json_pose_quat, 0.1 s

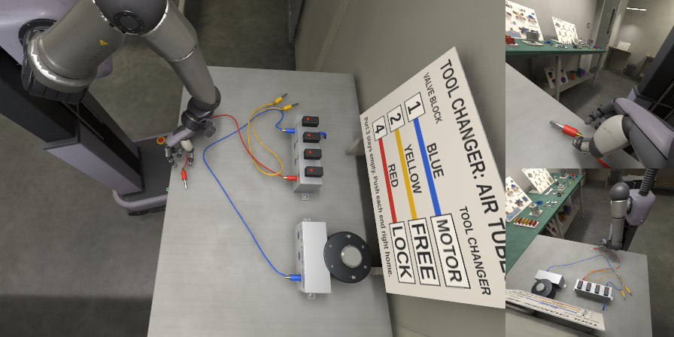R 248 -301 36, -5 -56 -82, -100 9 0, 14, tips 13 20 105, 13 58 105, 6 37 62, -8 34 55. Base. Camera 342 -598 705, 14 33 -93, 97 -25 5
{"arm": {"position": [0.248, -0.301, 0.036], "rotation": [0.219, 0.645, -0.704, 0.199], "gripper": 0.014, "thumb": [0.013, 0.020, 0.105], "index": [0.013, 0.058, 0.105], "middle": [0.006, 0.037, 0.062], "ring": [-0.008, 0.034, 0.055]}, "base": [0.000, 0.000, 0.000]}

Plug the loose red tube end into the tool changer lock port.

{"arm": {"position": [0.245, -0.318, 0.018], "rotation": [0.211, 0.673, -0.678, 0.207], "index": [0.012, 0.058, 0.105], "ring": [-0.008, 0.034, 0.054]}}
